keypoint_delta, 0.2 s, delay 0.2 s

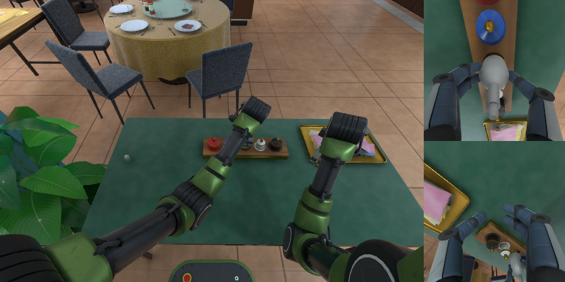R 391 590 379, 0 100 0, -68 0 -74, 28, tips 0 -23 145, 12 22 146, -12 22 147. L 149 637 510, 0 100 0, 17 0 98, 41, tips 0 29 145, 12 -29 147, -12 -29 146. Base. Head 0 52. Camera 727, 0 79 61, 100 0 0

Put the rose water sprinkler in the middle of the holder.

R500500500t500500500i500500500m500500500 L499510499497499486502499515t500487497i500511498m500511497 B500500500
